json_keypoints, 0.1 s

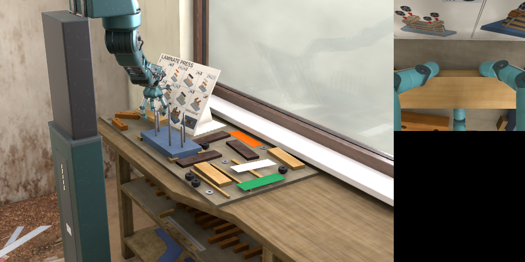R 440 485 69, 0 0 -100, -37 -93 0, 68, tips 0 -39 152, 34 20 151, -42 24 153. Base. Camera -657 -1628 926, 50 78 -37, 84 -54 0
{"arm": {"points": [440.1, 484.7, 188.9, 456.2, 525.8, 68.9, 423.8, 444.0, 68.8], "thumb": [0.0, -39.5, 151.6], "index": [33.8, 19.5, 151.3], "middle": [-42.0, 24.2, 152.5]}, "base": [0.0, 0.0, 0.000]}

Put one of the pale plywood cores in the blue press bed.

{"arm": {"points": [441.1, 484.3, 189.7, 454.4, 518.6, 69.7, 427.4, 450.4, 69.7], "thumb": [0.0, -33.3, 150.6], "index": [24.7, 14.6, 149.0], "middle": [-24.3, 13.9, 149.2]}}
